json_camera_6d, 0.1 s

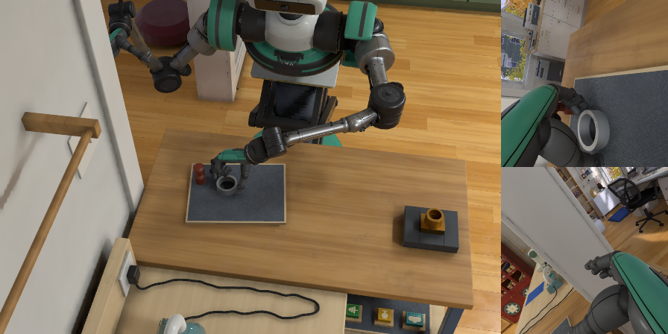R -332 -269 1783, 61 73 -32, -78 47 -42, 96, tips 15 -12 123, 21 106 124, 4 106 125, -13 107 122, -28 104 102. L -63 43 1817, -30 83 46, 71 52 -47, 68, tips 15 -7 125, 23 -91 126, 6 -88 125, -10 -40 66, -21 -39 59. Base. Camera 1434, -3 -65 -76
{"right": {"position": [-0.332, -0.269, 1.783], "rotation": [0.155, -0.500, -0.852, -0.778, 0.469, -0.417], "gripper": 0.096, "thumb": [0.015, -0.012, 0.123], "index": [0.021, 0.106, 0.124], "middle": [0.004, 0.106, 0.125], "ring": [-0.013, 0.107, 0.122], "little": [-0.028, 0.104, 0.102]}, "left": {"position": [-0.063, 0.043, 1.817], "rotation": [0.633, -0.185, 0.752, 0.712, 0.520, -0.471], "gripper": 0.068, "thumb": [0.015, -0.007, 0.125], "index": [0.023, -0.091, 0.126], "middle": [0.006, -0.088, 0.125], "ring": [-0.010, -0.040, 0.066], "little": [-0.021, -0.039, 0.059]}, "base": [0.000, 0.000, 0.000]}

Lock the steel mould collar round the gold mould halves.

{"right": {"position": [-0.333, -0.268, 1.783], "rotation": [0.155, -0.501, -0.852, -0.778, 0.469, -0.417], "gripper": 0.096, "thumb": [0.015, -0.012, 0.123], "index": [0.021, 0.106, 0.124], "middle": [0.004, 0.106, 0.125], "ring": [-0.013, 0.107, 0.122], "little": [-0.028, 0.104, 0.102]}, "left": {"position": [-0.063, 0.043, 1.818], "rotation": [0.631, -0.185, 0.753, 0.713, 0.519, -0.470], "gripper": 0.067, "thumb": [0.015, -0.008, 0.124], "index": [0.023, -0.089, 0.126], "middle": [0.006, -0.086, 0.125], "ring": [-0.010, -0.040, 0.067], "little": [-0.021, -0.040, 0.059]}, "base": [0.000, 0.000, 0.000]}
